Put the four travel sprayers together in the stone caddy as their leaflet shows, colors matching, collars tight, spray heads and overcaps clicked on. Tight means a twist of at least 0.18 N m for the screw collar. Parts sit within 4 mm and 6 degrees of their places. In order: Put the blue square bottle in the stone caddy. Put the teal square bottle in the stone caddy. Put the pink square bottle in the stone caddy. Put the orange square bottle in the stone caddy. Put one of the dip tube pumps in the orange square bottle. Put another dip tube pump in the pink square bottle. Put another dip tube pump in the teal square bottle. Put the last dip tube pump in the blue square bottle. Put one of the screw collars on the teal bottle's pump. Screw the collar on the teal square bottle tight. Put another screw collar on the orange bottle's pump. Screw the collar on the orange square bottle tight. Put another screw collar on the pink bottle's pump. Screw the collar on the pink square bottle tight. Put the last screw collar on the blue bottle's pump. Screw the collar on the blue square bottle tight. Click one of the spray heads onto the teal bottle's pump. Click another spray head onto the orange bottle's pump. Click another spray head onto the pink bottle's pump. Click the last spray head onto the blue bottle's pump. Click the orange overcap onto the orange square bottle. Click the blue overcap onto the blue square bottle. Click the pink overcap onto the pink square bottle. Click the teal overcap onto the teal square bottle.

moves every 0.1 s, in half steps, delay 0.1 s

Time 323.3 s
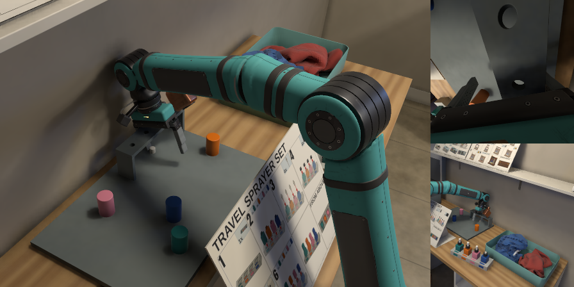C539 R477695480530594486417533545110

hold
hold
R492500502506498503500
R482498508514496508500
R473492513521496513500
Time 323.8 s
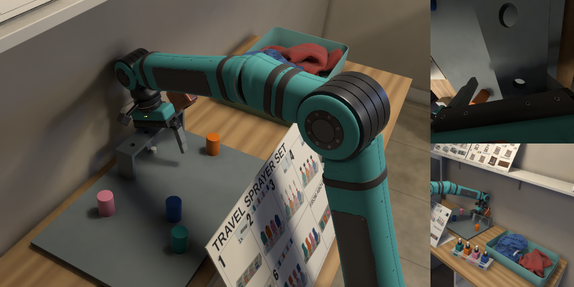C539 R477695480530594486417533545110

R469480518524496518500
R471462517524498525500
R477446512522500529500
R485432507519500531500
R491426505515500528500
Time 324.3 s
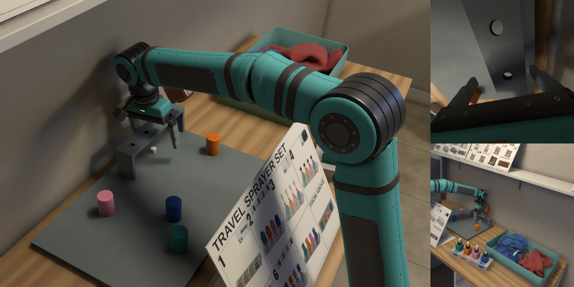C539 R471689483515599502413512548110

R497428502510500520500
R498432501506498510500
R502442499507490503500
R508452498508476498478
R519466493514458496500
